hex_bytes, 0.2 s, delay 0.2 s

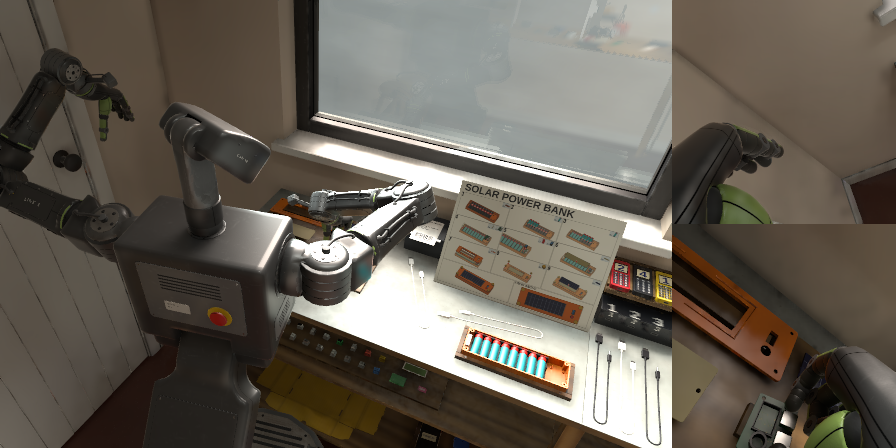R 14 973 1169, 0 100 0, 44 0 90, 15, tips 17 25 107, 18 68 108, 6 44 66, -10 40 59, -21 40 53. L -561 612 1175, 0 100 0, -24 0 -97, 96, tips 15 12 123, 21 -106 124, 4 -106 125, -13 -107 122, -28 -104 102. Base. Camera 1006, 2 62 79, 100 -3 0

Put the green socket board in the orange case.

5947527A2800800800FE68008008008008008008008008008048167F9800800800800800800800800800000800800800800800800800800800800800800800800800800800800
